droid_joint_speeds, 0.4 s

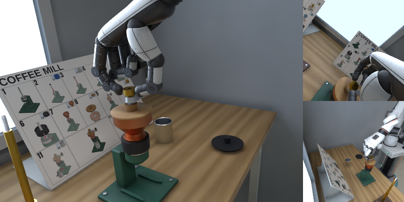R joints -30 3 117 -38 32 38, 565 258 1012, 1 0 -100, 99 13 1, 15, tips 22 40 154, 28 90 156, 9 63 99, -14 59 88, -31 58 79. Torso joints 507. Base. Camera 231 577 1168, 62 -70 -35, -77 -64 -8

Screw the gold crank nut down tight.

[0.00, 0.00, 0.00, 0.00, 0.00, 0.00, 0.98, -0.020, 0.021, -0.001, 0.019, -0.020, -0.001, 0.000, 0.000, 0.000, 0.000, 0.000, 0.000, 0.000, 0.000, 0.000, 0.000, 0.000, 0.000, 0.000]
